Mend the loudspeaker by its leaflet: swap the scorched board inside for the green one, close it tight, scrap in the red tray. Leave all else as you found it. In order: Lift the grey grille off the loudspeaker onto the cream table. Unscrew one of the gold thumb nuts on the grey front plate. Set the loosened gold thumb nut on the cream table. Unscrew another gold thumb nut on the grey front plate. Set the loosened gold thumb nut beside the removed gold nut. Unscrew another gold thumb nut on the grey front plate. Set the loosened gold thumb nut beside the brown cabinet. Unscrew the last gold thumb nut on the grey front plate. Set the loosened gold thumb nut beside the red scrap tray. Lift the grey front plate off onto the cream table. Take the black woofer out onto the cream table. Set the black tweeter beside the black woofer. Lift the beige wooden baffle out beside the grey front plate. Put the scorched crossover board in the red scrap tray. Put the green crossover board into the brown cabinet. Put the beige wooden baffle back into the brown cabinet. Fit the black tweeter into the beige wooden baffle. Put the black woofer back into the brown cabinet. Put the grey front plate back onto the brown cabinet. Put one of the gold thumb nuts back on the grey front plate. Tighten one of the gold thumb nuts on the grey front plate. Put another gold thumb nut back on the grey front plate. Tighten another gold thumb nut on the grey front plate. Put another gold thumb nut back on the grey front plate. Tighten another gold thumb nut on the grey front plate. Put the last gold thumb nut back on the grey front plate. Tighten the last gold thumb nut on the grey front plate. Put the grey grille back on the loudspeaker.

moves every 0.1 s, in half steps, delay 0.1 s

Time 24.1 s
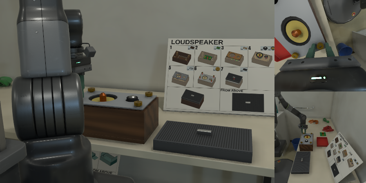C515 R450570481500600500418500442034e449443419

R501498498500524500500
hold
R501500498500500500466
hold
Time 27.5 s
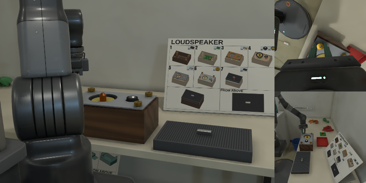C515 R450570481499600500448500585023e449443419

R501500498500390500500
R501500498500388500500
R501500498500388500500
R501500498500396500515
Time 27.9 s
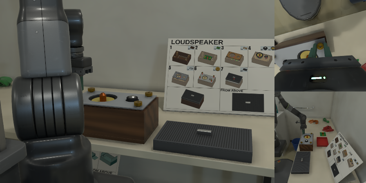C515 R450570481500600500404500529023e449443419

R501500498501436498511
R501500498501476498500
R500500500500496500500
R502500501500508500500
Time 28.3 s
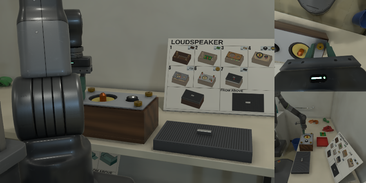C515 R450570481500600500400500501034e449443419

R503500499500546500500
R501500498500588500500
R501498498500608500500
R500498500500610500500
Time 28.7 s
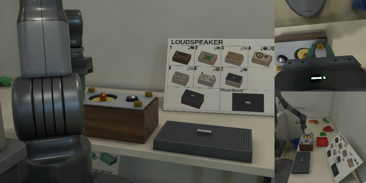C515 R450570481500600499420500560034e449443419

R501498498500610500500
R501500498500610500500
R501500498500612500500
R501500498500612500500
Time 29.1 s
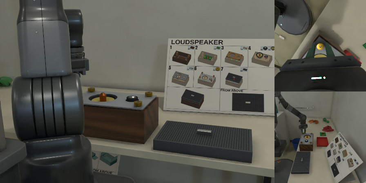C515 R450570481500600500490500599034e449443419

R501500498500610500500
R500498500500610500500
R500498500500612500500
R501500498500612500500
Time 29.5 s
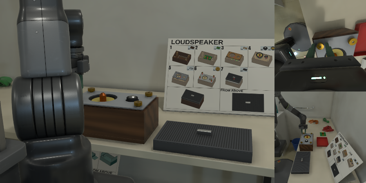C515 R450570482500600500566500575034e449443419

R501500498500610500500
R501498498500610500500
R501498498500610500500
R501500498500610500500
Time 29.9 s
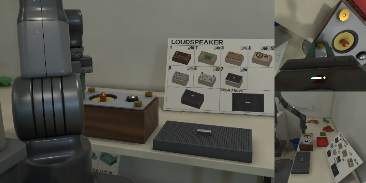C515 R450570481500600500600500503034e449443419

R500500500500612500500
R500500500500612500500
R501498498500610500500
R501498498500610500500
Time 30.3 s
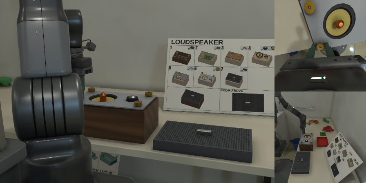C515 R450570481500600500570500429034e449443419

R501498498500610500500
R501500498500612500500
R501500498500612500500
R501500498500610500500
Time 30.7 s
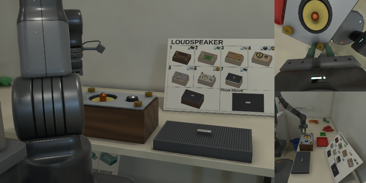C515 R450570481500600500506500400034e449443419

R502498501500610500500
R503498499500610500500
R501500498500612500500
R501500498501604498500
